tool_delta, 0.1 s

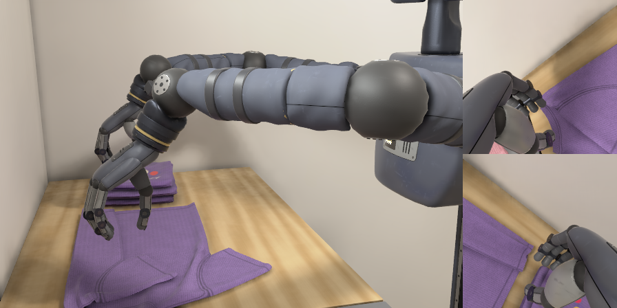R -256 297 1188, 8 100 2, -98 8 -20, 35, tips 15 22 124, 21 72 125, 4 72 125, -12 72 122, -28 74 109. L -171 296 782, 8 100 2, 97 -8 21, 35, tips 15 -22 124, 21 -71 125, 4 -72 125, -12 -72 122, -28 -74 109. Base. Camera 1226, 0 23 97, 100 2 0

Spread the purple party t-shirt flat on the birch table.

R500469499498500499501t500500500i500500500m500500500r500501500l500500500 L506536499501500501501t500501500i500500500m500499500r500500500l500500500 B500500500
